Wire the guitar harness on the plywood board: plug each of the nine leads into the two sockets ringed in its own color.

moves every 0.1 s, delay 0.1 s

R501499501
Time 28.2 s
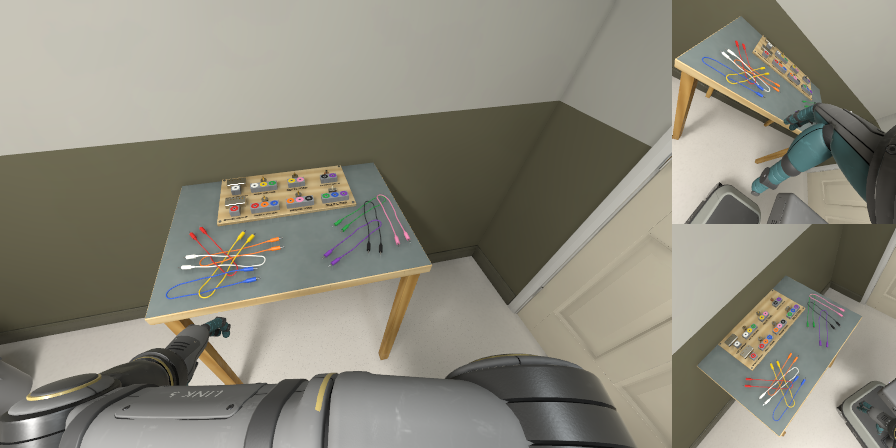C546 R450610286500600500516500599081t513490603i518589604m503590605e526549255

Rm500499500
Ri498500500m500484499
Ri496500500m500463488
Ri496500500m501452468
Ri497500500m502462463
Rm502482471
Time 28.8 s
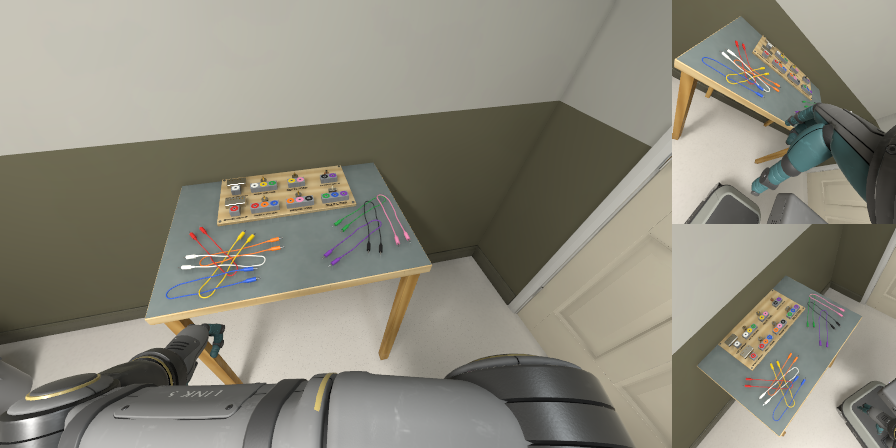C546 R450610286500600500516500599065t513490603i514589604m504546586e526549255

hold
Rm500498494
Rm500500496
R502498501t500506501i499495501
R502497501t500509500i499490498
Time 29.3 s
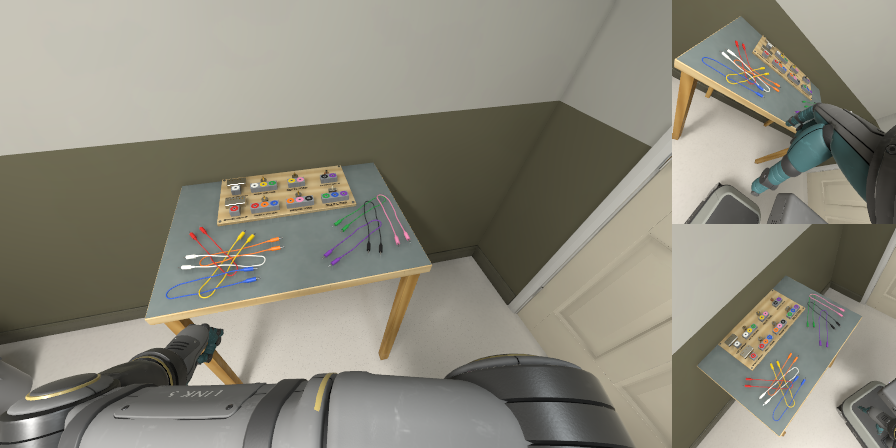C546 R450610286500600500516500599060t513490603i513589604m505536564e526549255

R502496501t500511495i500488494
Rt500513488i500487487
Rt500512487i500489488
Rt500511490i500490492
Rt501511495i501490497
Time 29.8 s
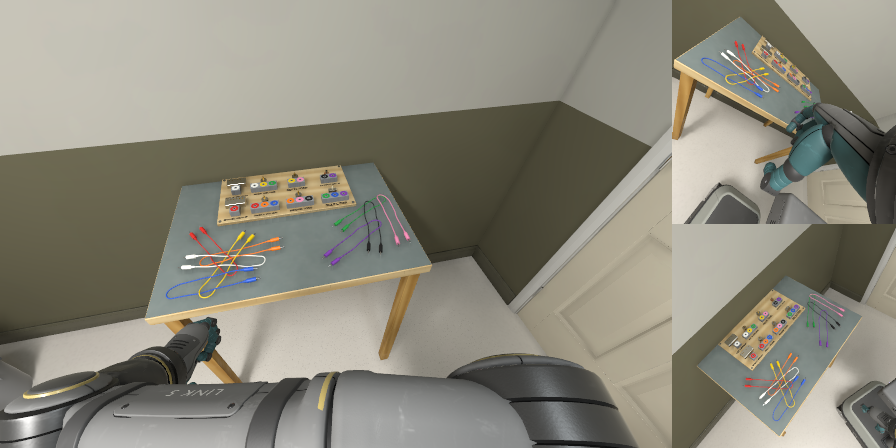C546 R450609286500600500516500599034t513506595i513570594m505537563e526549255

Rt501510499i501495500
Rt501505499i501495500
Rt500502500i500497500
R502499501
hold
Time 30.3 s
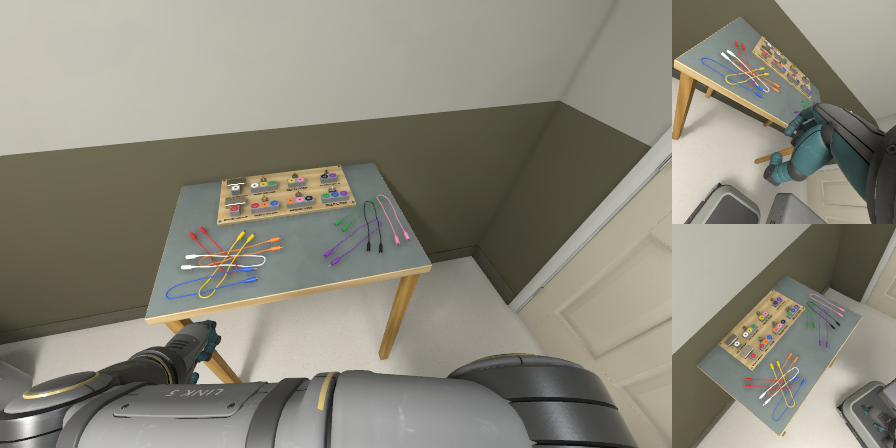C546 R450609286500600500516500599018t514518590i514560591m505537563e526549255

hold
Rt500505499i501493498m500500498
Rt500501500i500499500m500500499
Rt501505498i501494498
Rt500499500i499503501m500500501 B501500500
B508500500
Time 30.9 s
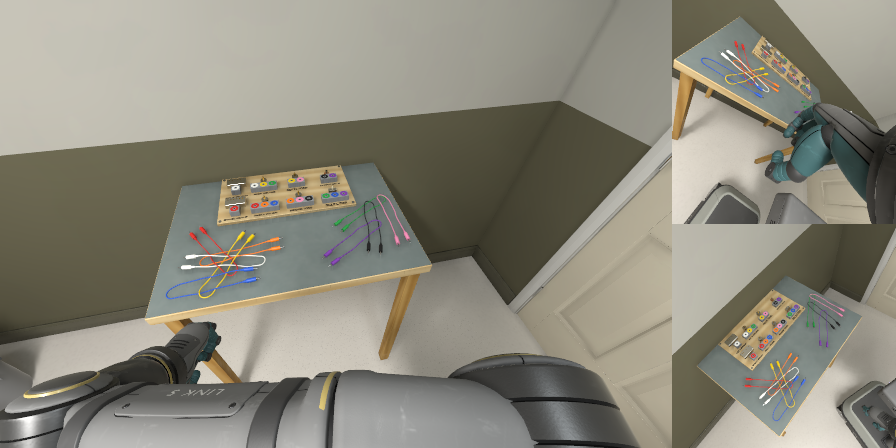C546 R450609286500600500516500599012t514521590i515555590m505537562e527549255

Rt500498501 B520500500
B534500500
Ri500501500 B545499500
B554499501
B560499501
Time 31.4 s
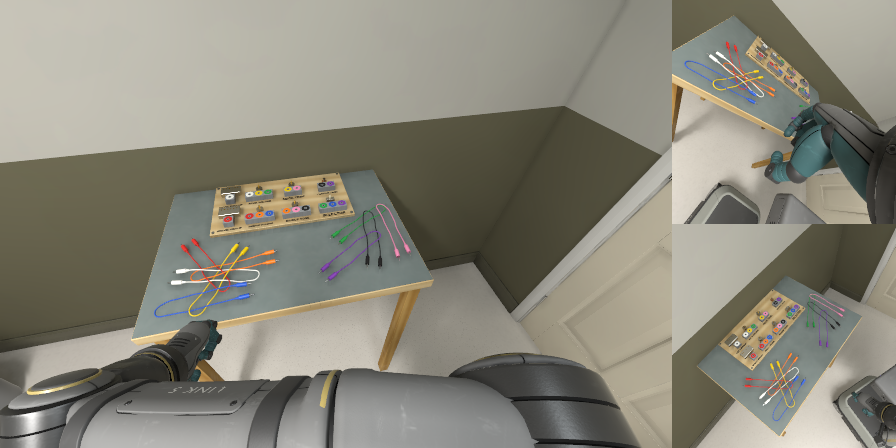C546 R450609287500600500516500599016t514519590i514559591m505537562e526549252

B563499500
B562499500
B558500500
B552500500
R501499500 B542500500
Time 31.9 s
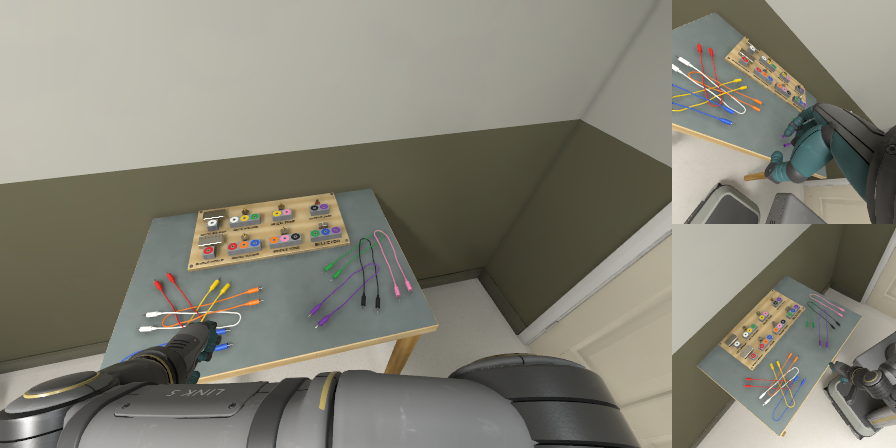C546 R450609286500600500516500599016t514519590i514559591m505537562e526549254

B530500500
B517500500
hold
hold
hold
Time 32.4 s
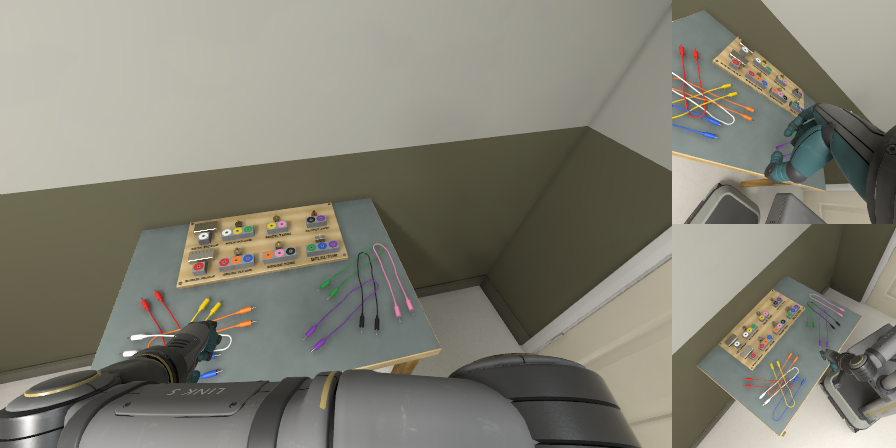C546 R450609286500600500516500599016t514519590i514559591m505537562e527549255

hold
hold
R506502505499499498500
R513506510497498494500
R524511519492497487500
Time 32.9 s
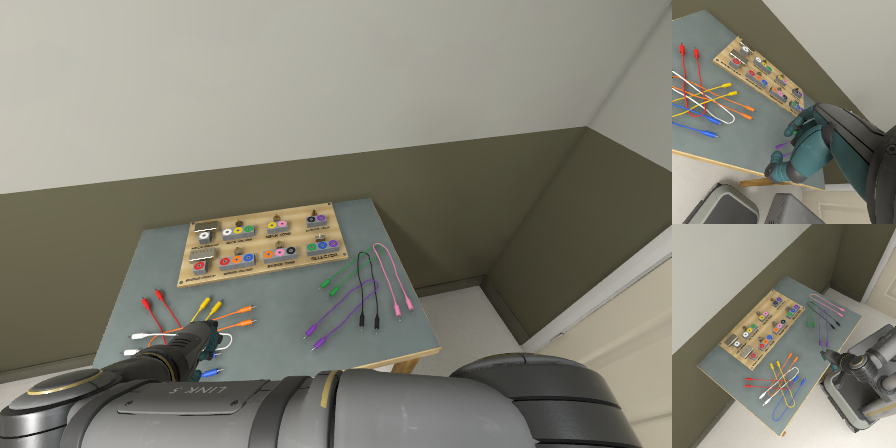C546 R451609287502600500515500599016t514519590i514559591m505537562e527549255

R533516527487495481500
R540519533481493477500
R543521535477491475500
R542520535473489477500
R540519534470488480500
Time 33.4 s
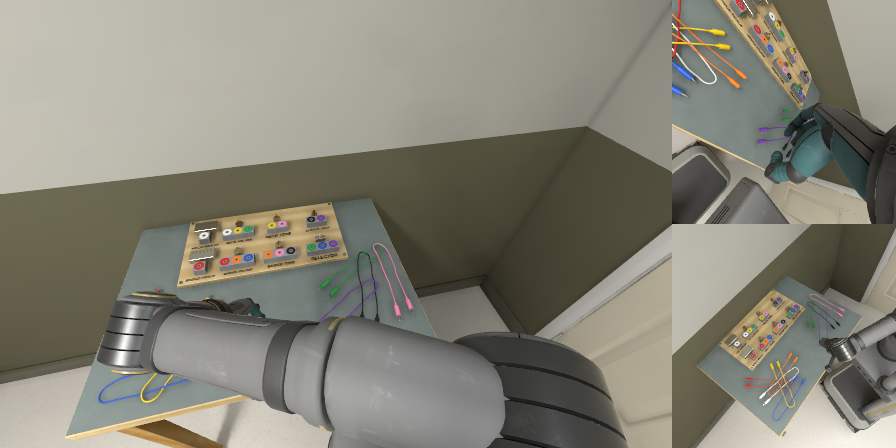C546 R465616297529594480509518598016t514519590i514559591m505537562e526550258

R538518532468487485500
R537518531467487488500
R537517529465487493500
R536517529465487498500
R536516528464486503500
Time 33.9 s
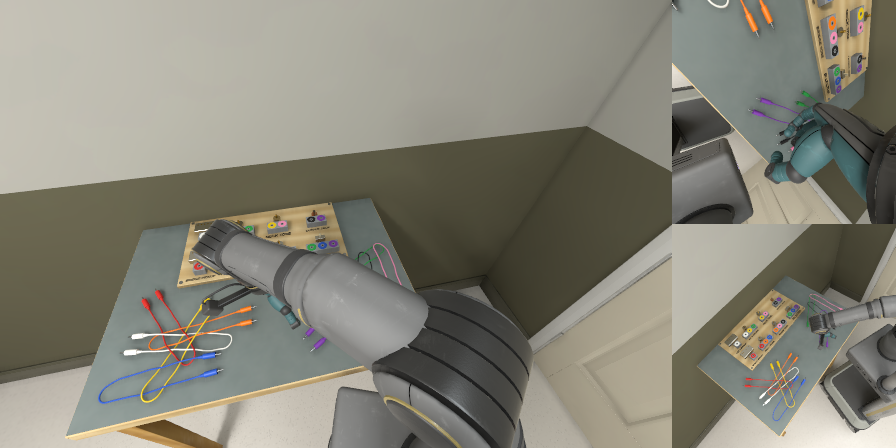C546 R485624311556563446500565576016t514519590i514559591m505537562e519553267

R536517527465486507500
R537517527465486512500
R537516527467487517500
R537516527469487523500
R538516526471487527500
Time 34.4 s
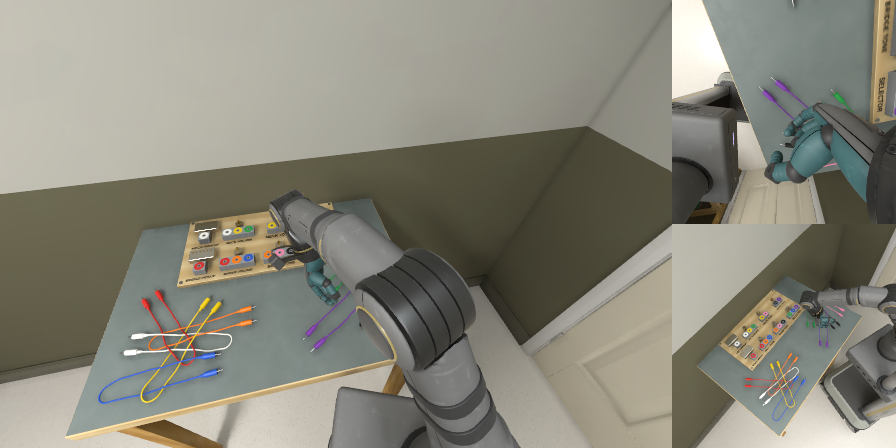C546 R500631322561539431475592530016t514519590i514559591m505537562e517560282

R538516526474487531500
R539516526478488534500
R539516526482490537500
R540517526486491539500
R541518525491492541500e532526531
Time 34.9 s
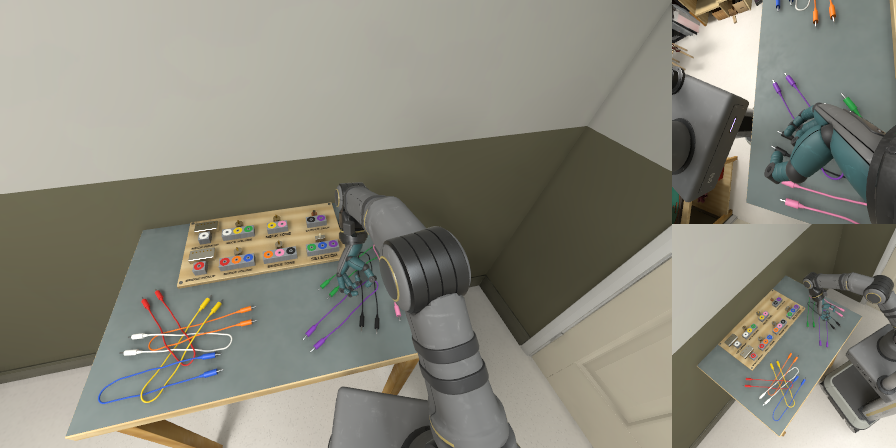C546 R515637332555542428435575494016t514519590i514559591m505537562e525569300

R542519525495493542500
R542521524500495541500
R542523523503496539500
R539525520506498533500
R534524516506499526500
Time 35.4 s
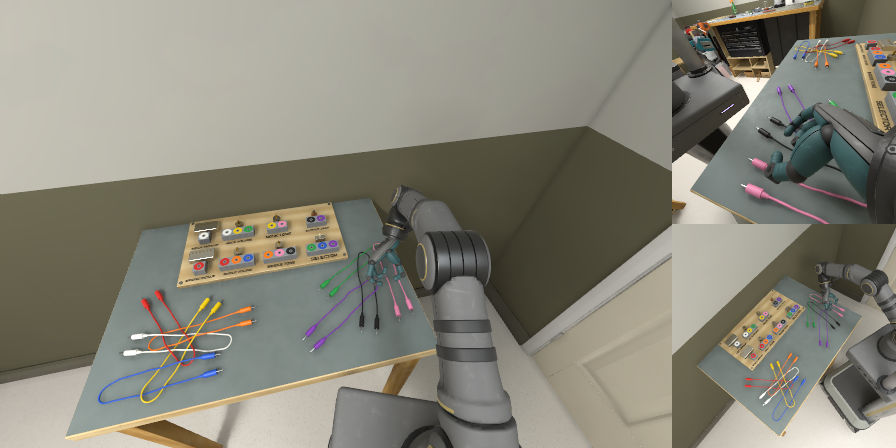C546 R532647343528564429404522482016t514519590i514559591m505537562e541582312

R524520511504500516500
R516515506
R508508503501500502500
hold
hold
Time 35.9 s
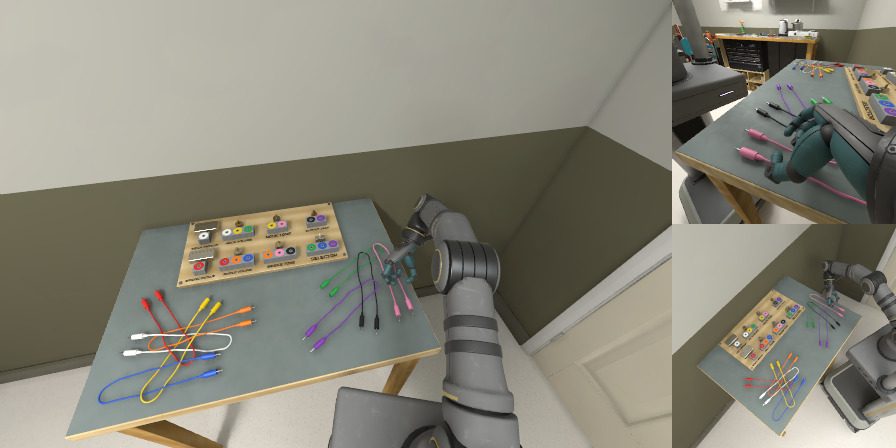C546 R542656348512573433402499482016t514519590i514559591m505537562e551592315

hold
hold
hold
R500500499
R499500499
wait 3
R503501495t500503500i500497500
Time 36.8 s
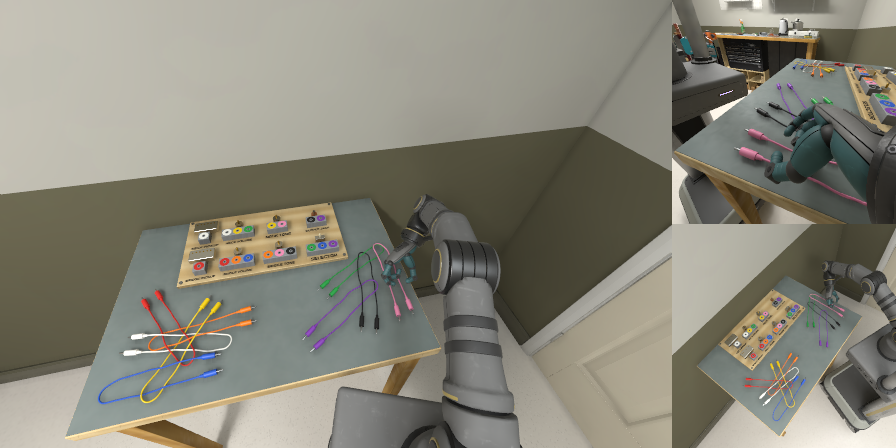C546 R541656347512573433402500482016t514519590i514559591m505537562e551592315

R506503490t501507498i501494498m500500499
R511508482t500502500i500498500m500499500
R515513477500501500500t500507498i501493498m500500499
R515517477t501514494i502486493m500500497
R511518482t500498501i500502501m500500501
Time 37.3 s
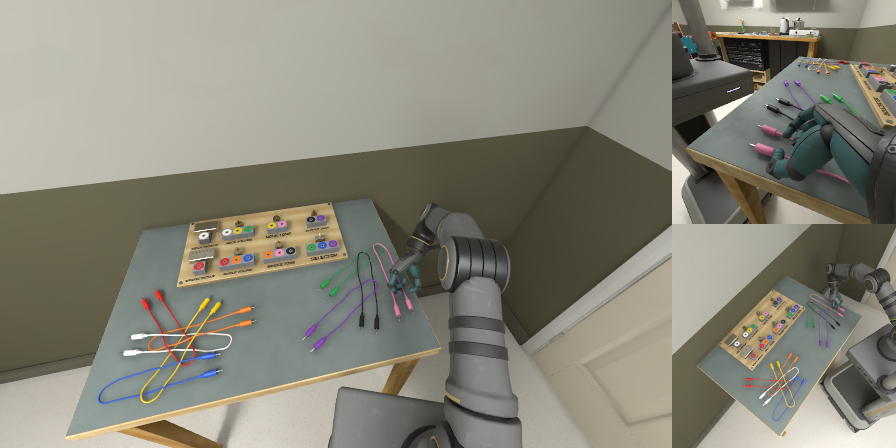C546 R545659341512573433402500483007t514525589i515554590m505536562e552588314

R507515489m500500501
R503511495
R499509497i498508505
R496505498
Ri499502501m500500501
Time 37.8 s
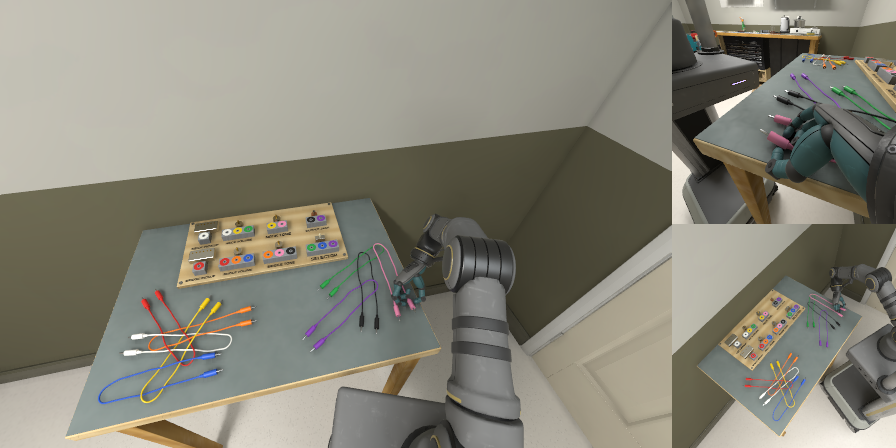C546 R547664337511573433401500483010t515523590i515556591m505536562e553587313

R497502499
hold
Rt498500500i499503502
Ri499504502
Rt497500500
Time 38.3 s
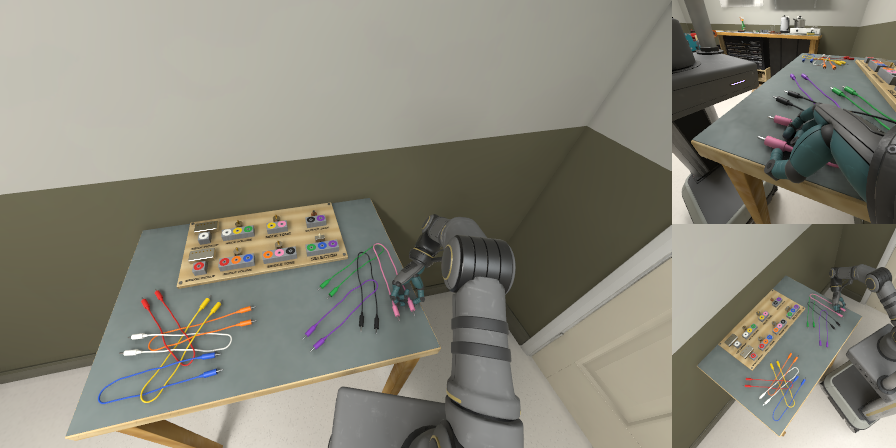C546 R546664337511573433401500483011t516522590i515555590m505536562e553587313

Rt499503500i500499502
Rt499505500i500497501
Ri500496501
Rt499504500i500496501
Rt499503500i500496501
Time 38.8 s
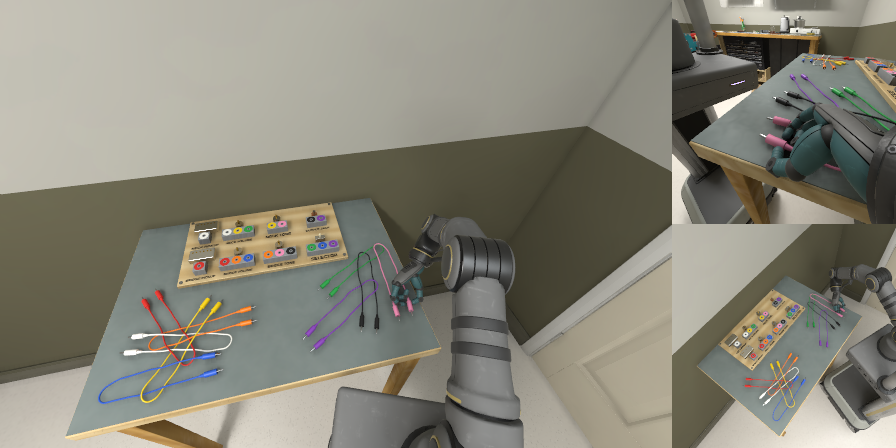C546 R546664337511573433401500483007t516525590i515553591m505536563e553587313

Ri500496500
Rt499502500i500495500
Rt499498500
Rt499501499i500498499
Rt500506497i501494497m500500498
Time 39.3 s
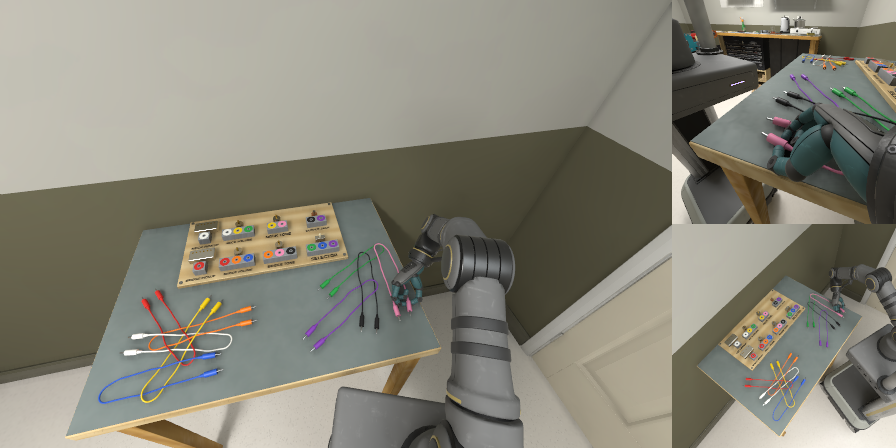C546 R546664337511573433401499483003t515527591i515549591m505536563e553587313

Rt500511495i502491495m500500497
R501502500
Rm500500497
Rt500510496i501491496
R500501500m500500497
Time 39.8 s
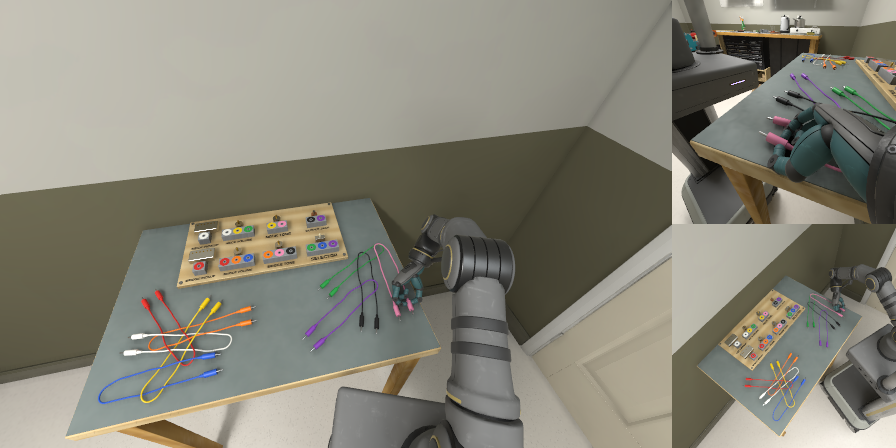C546 R546664337512573433401500483002t516528589i516547591m505537559e553587313

R500498500
R500495501
R500490500t501510496i502491495m500500497
R500485500t501508497i502492496
R501481500t501505499i501495498
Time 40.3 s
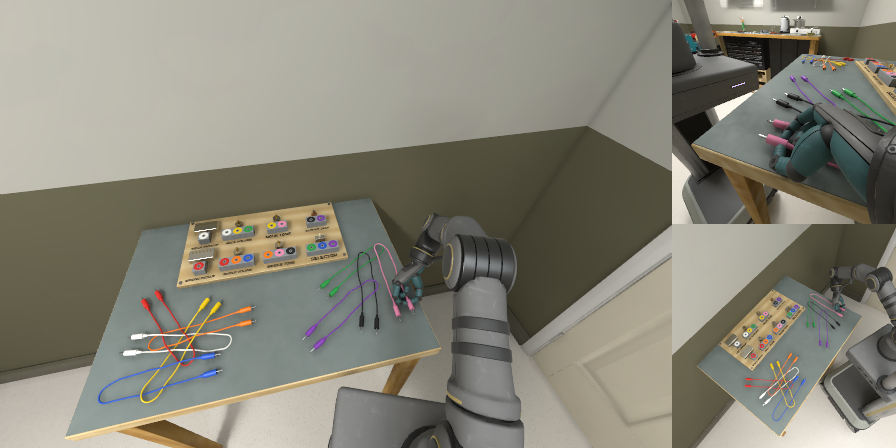C546 R546662337512573433401500483001t514528589i516547591m505537555e553586313

R501479500t501504499i499496498m500500498
R501485500m500501498
R500492500
hold
hold
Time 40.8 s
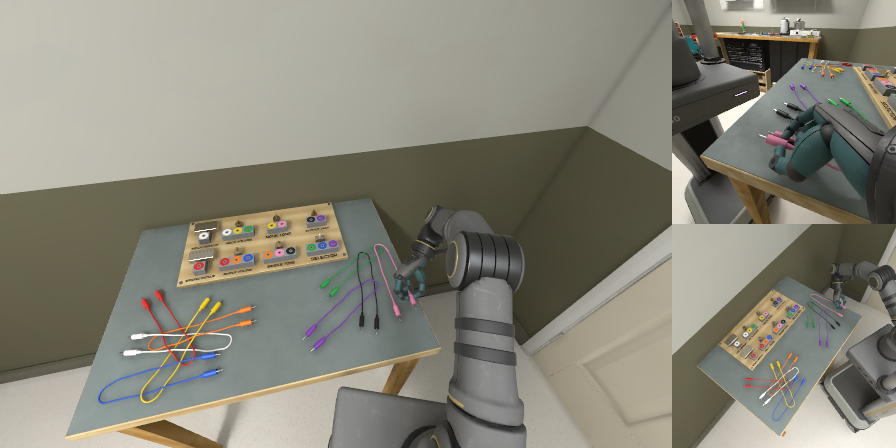C546 R546656337512573433401500483002t514528590i515548592m505538553e553582311

R499499500
R494493502502500499500
R486485506505500499500
R471472512512500497500
R457463518519500495500e476465478
R444458522526501494500e471459470
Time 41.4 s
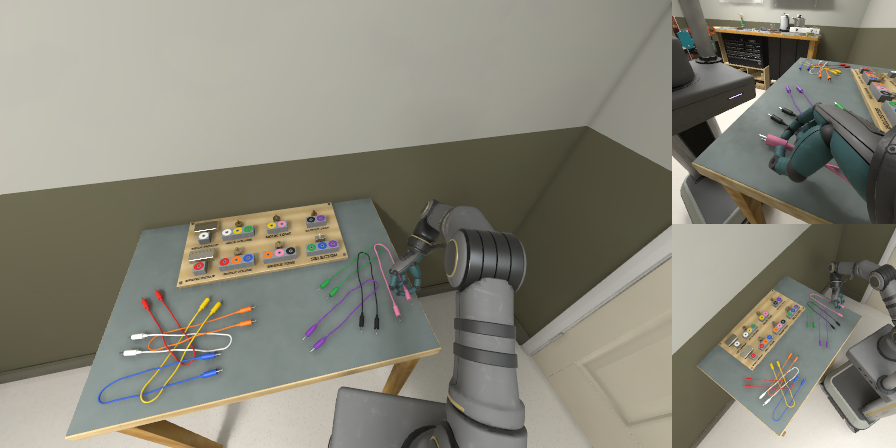C546 R541652339513577437402503483002t514528590i515548592m505538552e550578309

R437460525532501494500t501505498
R434465526536502495500
R432471526539503495500i501495497
R432478526540504497500t501507497i501494496
R434485526540504498500t501508497i501493496
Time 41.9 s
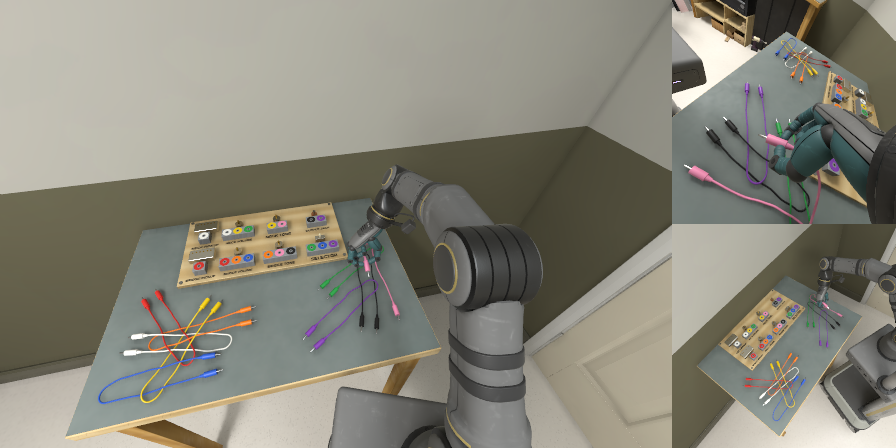C546 R518637350520594473402518489002t514528590i515548592m505538552e538561294

R437492525539505500500t501509496i501492496
R440497524538506501500t502510495i502491495
R443502523536506502500
R445505522534506503500t502511495i502490494
R447509522532506504500
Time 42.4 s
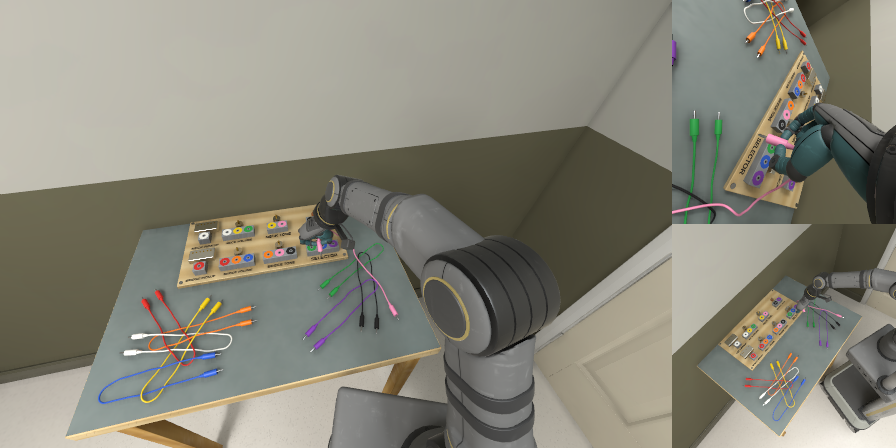C546 R487633365524591533403521511001t515529590i516548592m505538552e531555283

R450512520530506505500
R456516518526506505500
R462519515522505504500
R471523512517504503500
R479525509512502502500
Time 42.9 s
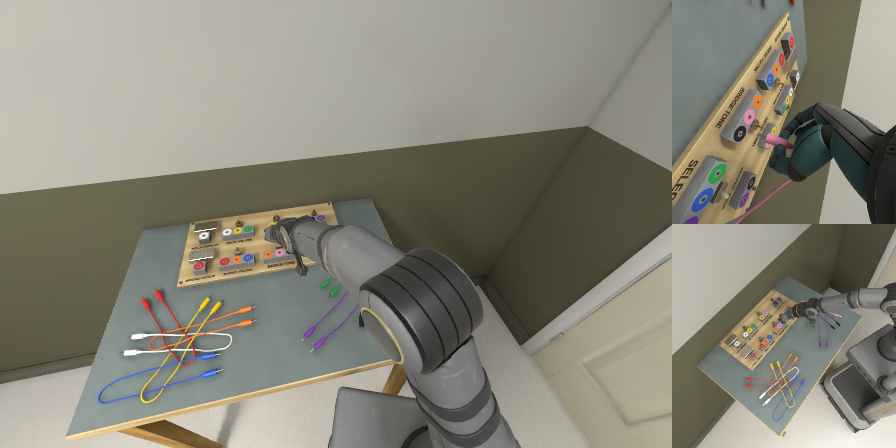C546 R466637375524572565404508526001t515529590i516548592m505538552e515560281

R489523506507501501500
R496518504t502509496i501491495
R500511501t501505498i500494497
Rt501504499i500495498
hold
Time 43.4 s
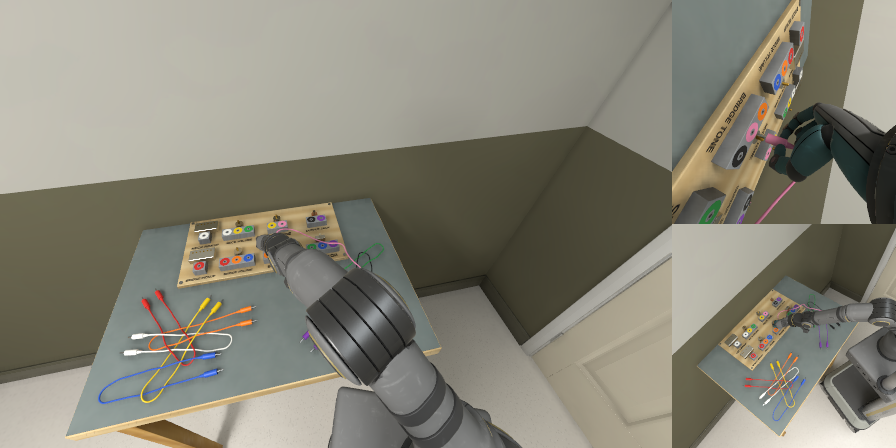C546 R460645377524565573404503529001t515529590i517548592m505538552e505567282

Rt501505498
R501500501
hold
hold
hold
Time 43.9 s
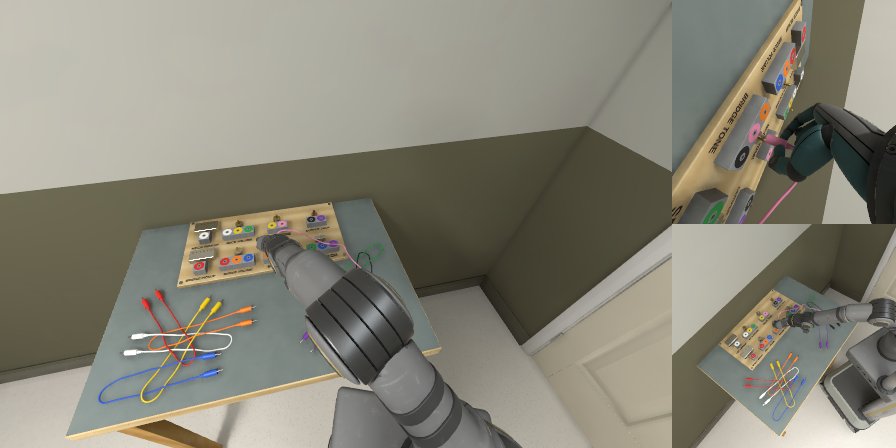C546 R460646378524564573404503529002t515528590i516548592m505538552e504567282

R501501500504502501500
R500502499507504502500
R500502499507504502500
R500502500504502501500
R501502501
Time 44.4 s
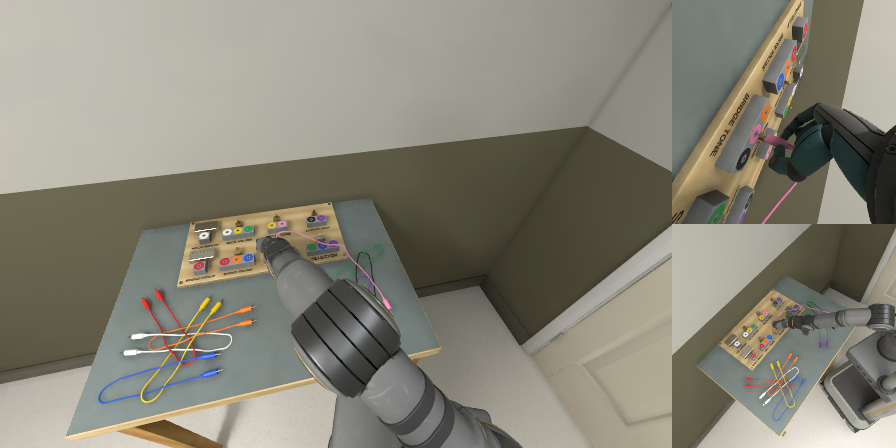C546 R459647377525560575405500532002t515528590i516548592m505538552e501569279

R501503500
R501502500
R501503500
Ri500494497
Rt502507497i501493496
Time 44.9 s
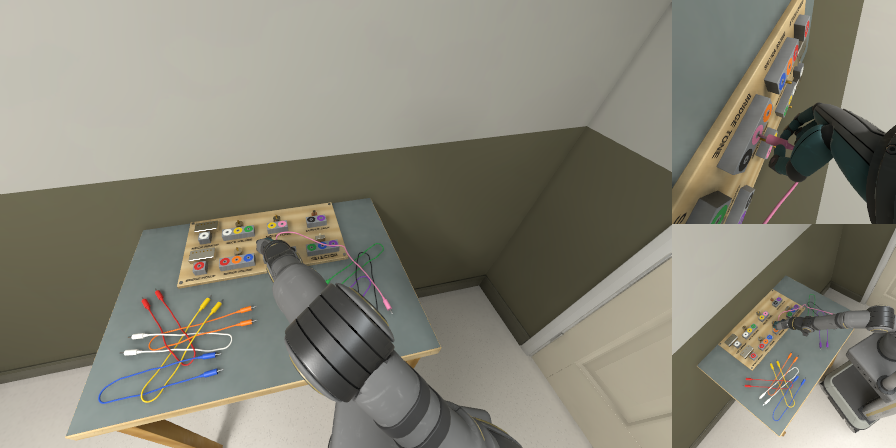C546 R459648378526559576405499533002t515528590i516548592m505538552e500570279

Ri501492495
Rt502509497i502491495
Rt502510496i502490495
Rt502511495i502490494
R501499500i502489494
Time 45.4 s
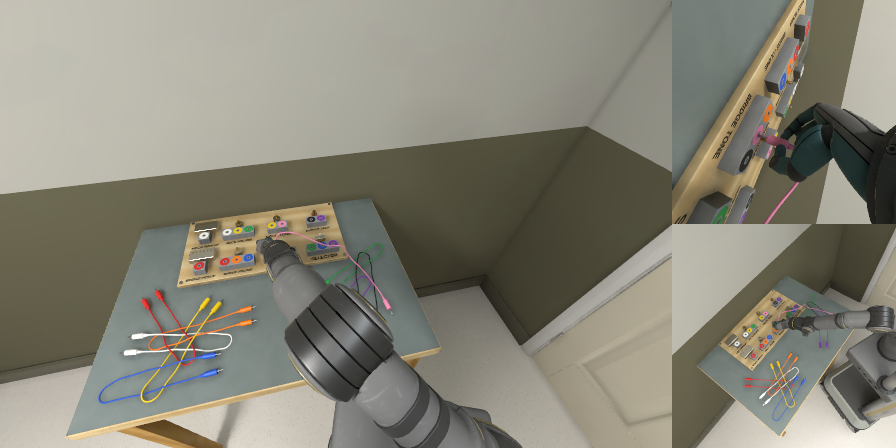C546 R459648378526559576405499533001t514529590i516548592m505538552e500570279

R502496500499500500500
R502496501496500500500
R502497501494499501500t502507497i502492496
R501499501495499501500t501504498i501495497
R501501501
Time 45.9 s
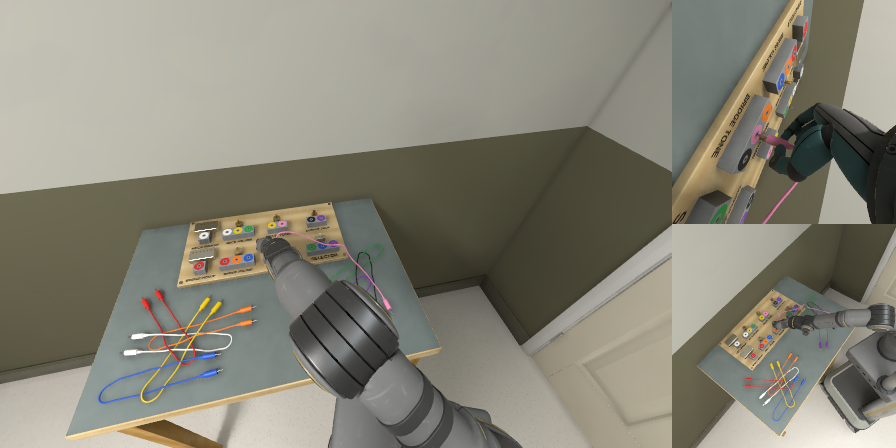C546 R460647377526562575405500533001t515529590i515548592m505538552e501569280

R501502500
R501503500
R501503500
R501503500
hold
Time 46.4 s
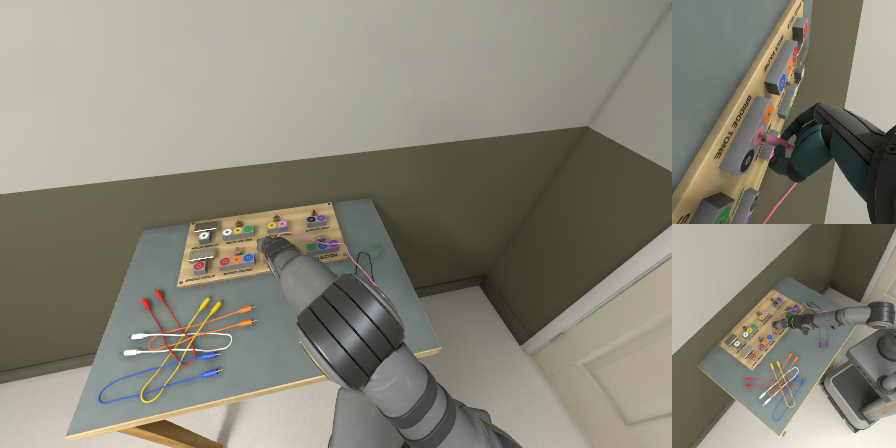C546 R460648377525564573405500532002t515528590i515548592m505538552e502568281

hold
hold
Rt501506498
Rt501507498i501494497
Rt502509496i502491495m500500501
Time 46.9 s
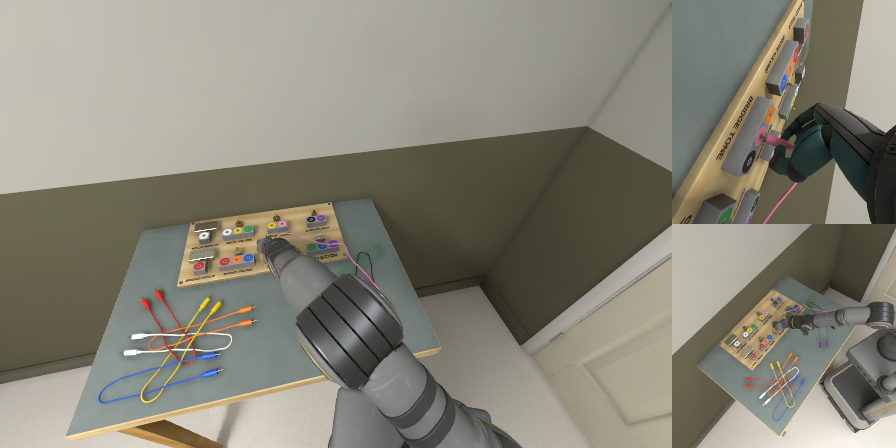C546 R459649377525564573405500532002t515528590i515548592m505538552e502569281

R501501500502501500500t502515493i503486491
R501503500503501500500t503520488i504481486
R501506500503500500500t503522486i504480484
R502508500502500500500t504522486
R502509500i505479484m500500499
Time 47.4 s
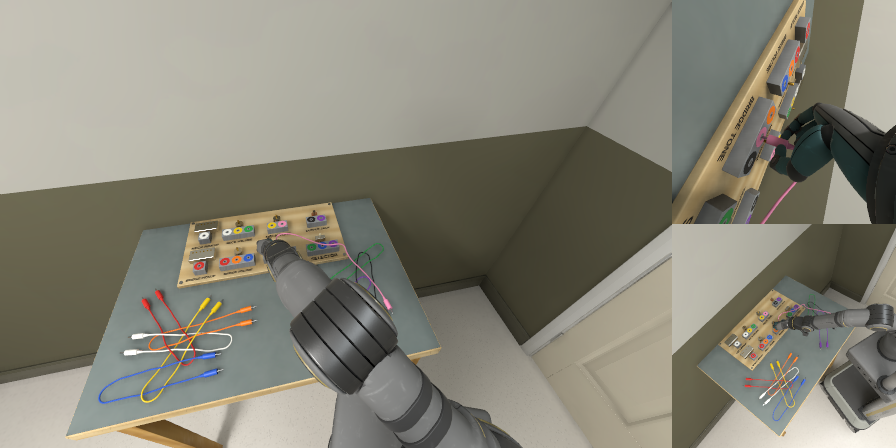C546 R459649377525562574405500532001t514529590i516548592m505538553e501570281

R502510500
R503512500
R503513500
hold
hold
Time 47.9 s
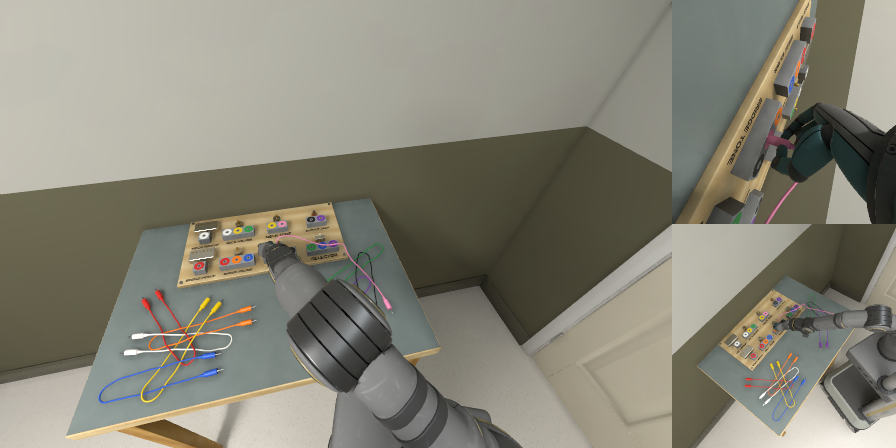C546 R460652378525561575405498532000t512530589i515548592m505538552e500571282

R502505500
R502502500
hold
hold
R502502500t505520488i505480485
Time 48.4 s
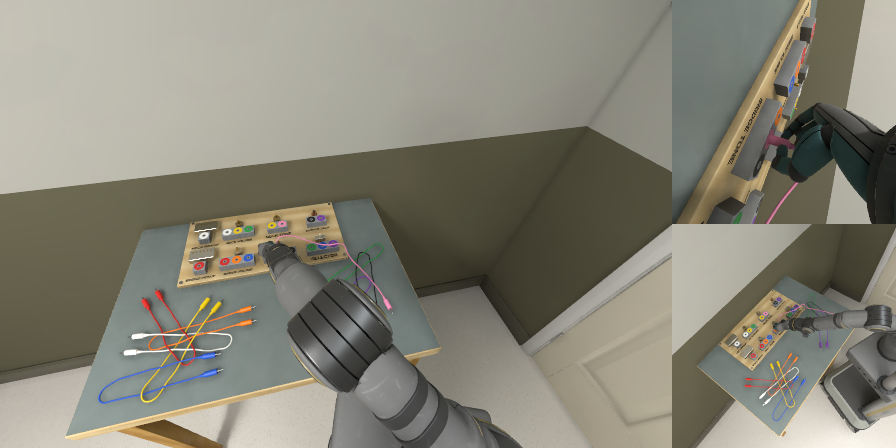C546 R460652377525562575405499532000t512530589i515548592m505538552e500571281

R502501500t502510495i502489494
R502499499t500499500i500499500
R501496495i500501500
R501491490499500499500t499498500i498501499
R506481485497501498500t499498499i499502499
R513473483494503496500t499497499i499503499
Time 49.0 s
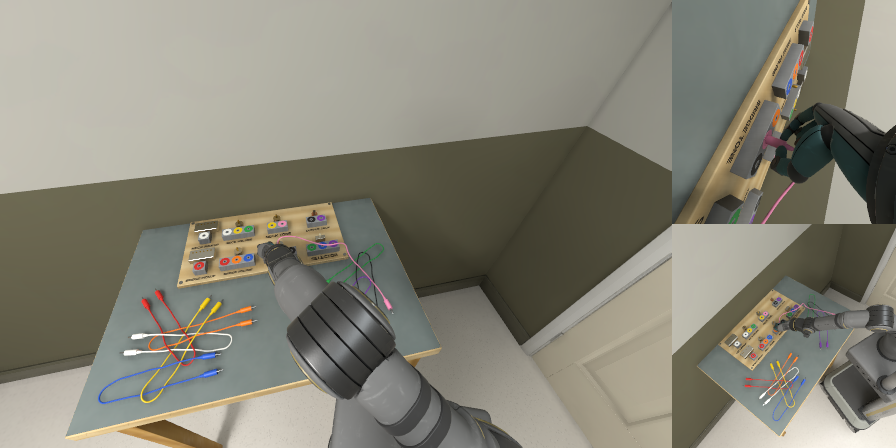C546 R460650375525562574405500532003t512528590i515550592m505538552e500569279

R524471488487506492500t500491501i499509499m500499504
R531474494481507490500t501493502m500500505
R537478501475507489500i499506500m500500506e511491499
R543483504471506490500t502498500m500500505e513495513
R547487507468504493500t501499500m500500504e516499525
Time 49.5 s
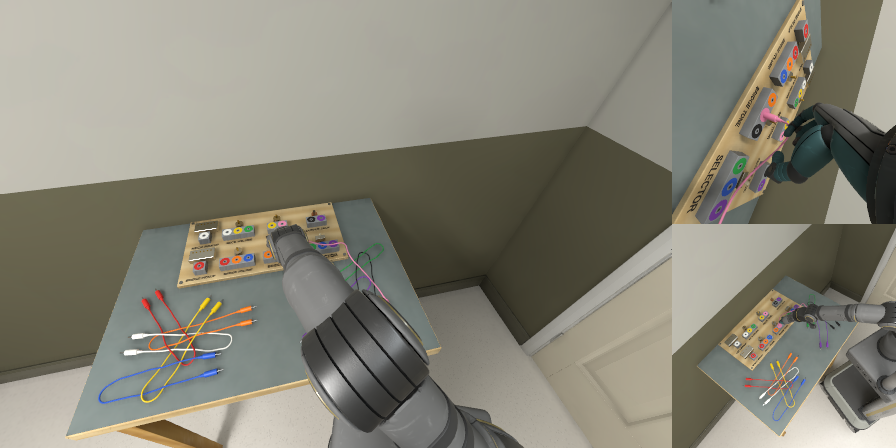C546 R470640371538572558409517538015t513521591i514559591m505537557e505562273

R551490509467501496500m500499504
R553493510466498501500
R556495510466496506500
R560498510466493512500
R565501509468490517500
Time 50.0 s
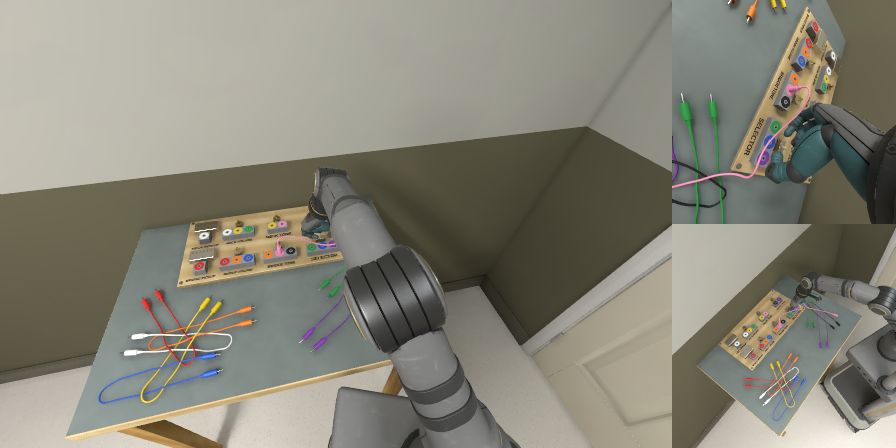C546 R494636373540591513409537522015t514520590i514559591m505536562e514564288

R571505508471487523500
R574508506476486526500
R568512502483488524500
R557515498489491519500e539534526
R539514495494494511500
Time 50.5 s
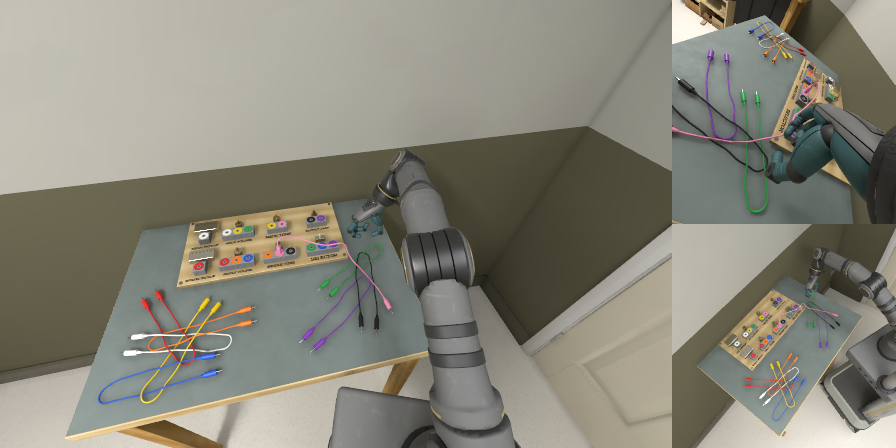C546 R522640374508598482400507494015t514520590i514559591m505536562e534579309

R524511495
R512506497
hold
R502501499500500500500
hold
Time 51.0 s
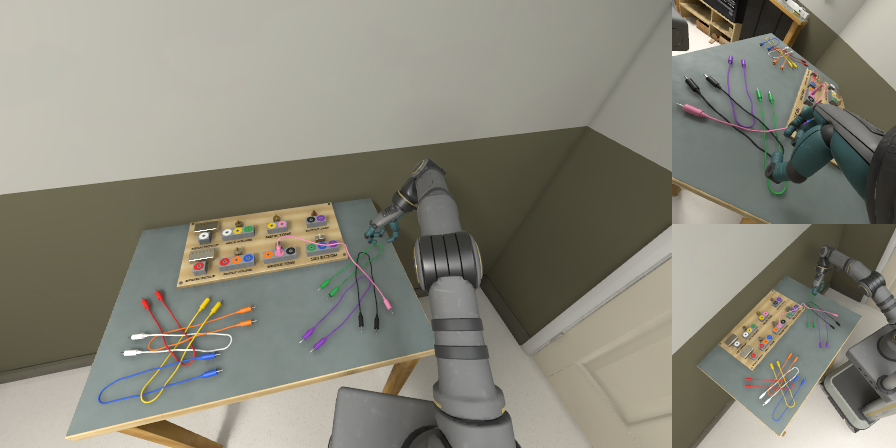C546 R531643373502598479400500490015t514520590i514559591m505536562e541584313

hold
R501501496t500502500i500498500
R501505491t501506498i501495498m500500499
R501512478500497500500t500502500i500498500m499500500
R501519465500493500500t501507498i501493498m500500499
R501526450500488500500t500499501i500501501m500500501
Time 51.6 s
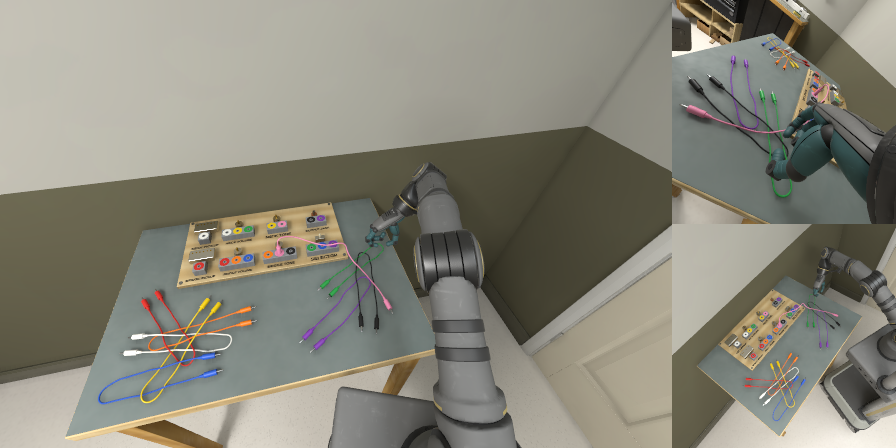C546 R531646370502598479401500489010t514523590i515556590m505536562e540581311

R502530443500484500500
R501530443500483500500m500500501
R501528449500486500500e491485486
R501524459499491500500
R502520469
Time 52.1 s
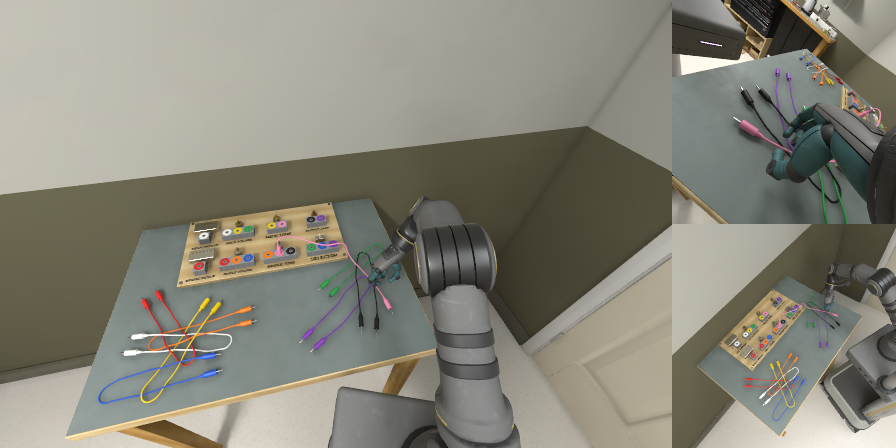C546 R531657349506598481404500471011t514523590i515556591m505536563e536571304

R502515481
R501511490
R500506496
hold
hold
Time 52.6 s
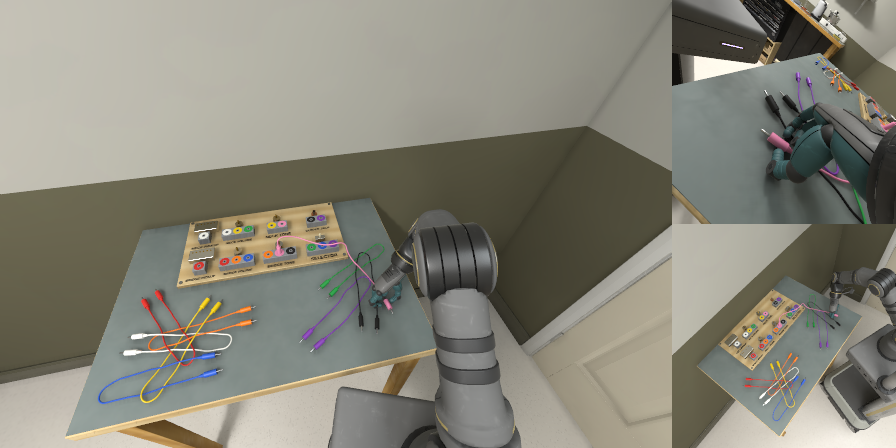C546 R531664339507598480406500466011t514523590i515557591m505536563e535569302

hold
Rt500505500i500496500
hold
Ri500495500
Ri500495500
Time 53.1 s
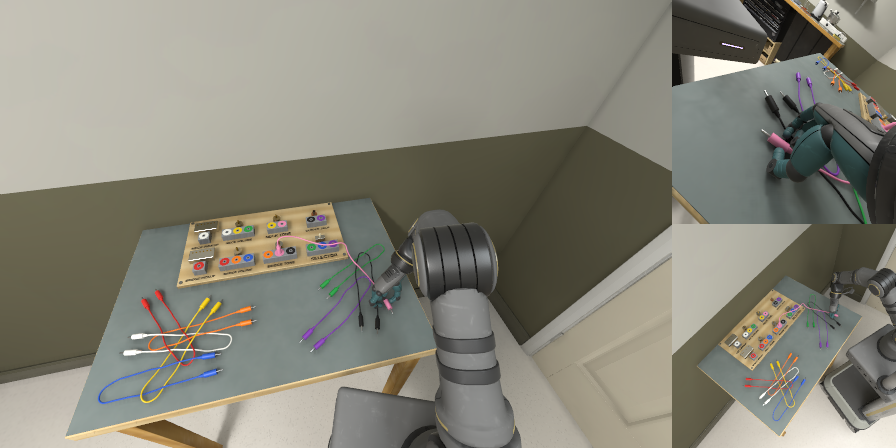C546 R531664338507598480406500466008t514525590i515554591m505536563e535569302

hold
Ri500495500
R501501500t500502500i500495500
Rt500498500i500497500
Rt501502499i501496498m500500499
